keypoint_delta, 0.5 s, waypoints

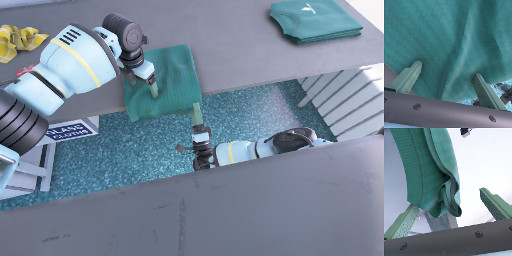R 9 529 351, -19 -46 87, 10 -89 -45, 108. L -173 479 405, 0 100 1, 85 1 -52, 90. Base. Head -12 63. Camera 1252, 0 89 45, 100 0 0

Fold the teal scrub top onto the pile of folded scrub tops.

R493474536499494499500497496 L500501500500499500500500500
